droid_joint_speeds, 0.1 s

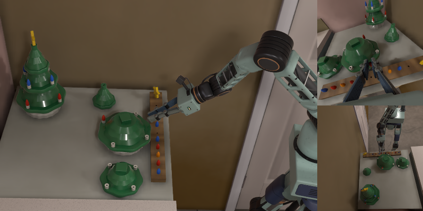R joints -22 39 -43 129 -45 -50 42, 606 -63 96, 79 13 -60, 16 -99 0, 12. Torso joints 418. Camera 434 1155 1269, 9 -73 -67, -98 -18 6

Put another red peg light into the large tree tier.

[0.41, 0.14, 0.11, -0.68, -0.75, -0.04, 0.45, 1.00, 0.001]
